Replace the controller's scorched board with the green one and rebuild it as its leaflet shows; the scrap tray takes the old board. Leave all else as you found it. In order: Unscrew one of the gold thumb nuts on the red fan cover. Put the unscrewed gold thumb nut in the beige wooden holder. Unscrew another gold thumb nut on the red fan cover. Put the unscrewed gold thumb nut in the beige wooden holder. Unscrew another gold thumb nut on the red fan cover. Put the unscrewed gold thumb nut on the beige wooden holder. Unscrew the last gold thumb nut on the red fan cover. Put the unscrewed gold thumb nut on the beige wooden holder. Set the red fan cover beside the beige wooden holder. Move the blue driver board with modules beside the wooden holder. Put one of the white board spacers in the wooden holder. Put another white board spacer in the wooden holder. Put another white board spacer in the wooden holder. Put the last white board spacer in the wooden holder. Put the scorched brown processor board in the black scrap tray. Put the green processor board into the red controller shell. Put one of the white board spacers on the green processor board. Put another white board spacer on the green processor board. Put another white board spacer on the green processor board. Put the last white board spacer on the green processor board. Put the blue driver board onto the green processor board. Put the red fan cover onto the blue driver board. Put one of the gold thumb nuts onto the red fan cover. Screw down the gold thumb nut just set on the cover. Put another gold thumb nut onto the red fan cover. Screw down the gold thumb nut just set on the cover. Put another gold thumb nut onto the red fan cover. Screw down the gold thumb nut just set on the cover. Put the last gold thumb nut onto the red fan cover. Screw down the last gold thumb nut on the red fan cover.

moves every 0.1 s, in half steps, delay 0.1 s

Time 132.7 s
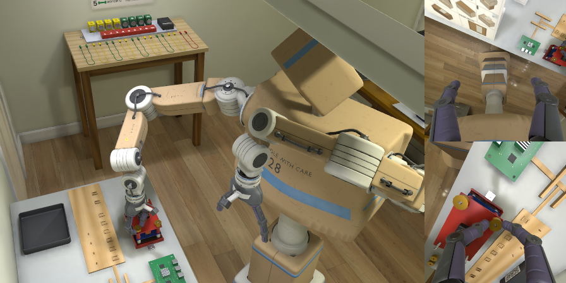C538 R451793499500600500463500407021t500481646i500519647e455695545 L530713440500600500425500566126t500575646i500426647e578634413

R503496500500396500500t500511496i500485494
R504496499500398500500i500484494
R504496499500396500500
R503496497500396500500t500512496e495486488
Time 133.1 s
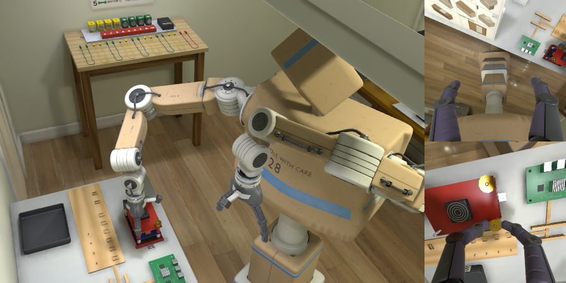C538 R451793499500600500539500408020t500481646i500518646e455694544 L530713440500600500425500566126t500575646i500426647e578634413

R504496499500398500500
R504496499500398500500
R504496499500398500500
R503496497500396500500
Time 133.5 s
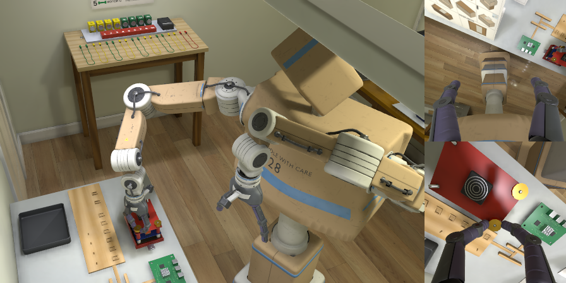C538 R451793499501600500593500462020t500481646i500518646e454692543 L530713440500600500425500566126t500575646i500426647e578634413

R504496499500398500500
R504496499500400500500
R504496499500398500500
R504496499500400500500
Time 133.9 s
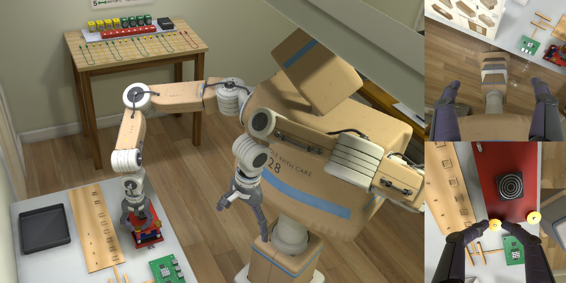C538 R451793499500600501592500538020t500481646i500518646e454691542 L530713440500600500425500566126t500575646i500426647e578634413

R504496499500398500500e496486490
R506496498499396498500
R506496498499396498500
R506496500500396500500
